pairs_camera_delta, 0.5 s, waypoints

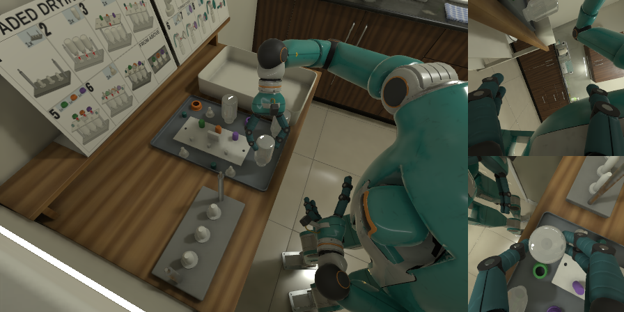R 92 -35 652, -1 91 42, -100 3 -9, 45, tips 0 -31 145, 12 31 146, -12 32 146. L 267 107 650, 23 -72 66, 43 -53 -73, 126, tips 0 75 145, 12 -74 147, -12 -74 147. Base. Camera 630, 4 -57 -82

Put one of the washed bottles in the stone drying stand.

R: position x=-34 y=+34 z=-97 rotation rx=-0.8 ry=+6.0 rz=+8.8 grip=-14 thumb thumb_x=+0 thumb_y=+8 thumb_z=-2 index index_x=+0 index_y=-6 index_z=-1 middle middle_x=+0 middle_y=-7 middle_z=-1 | L: position x=+0 y=+0 z=+0 | base forward=+0 left=+0 turn_left=+0.0
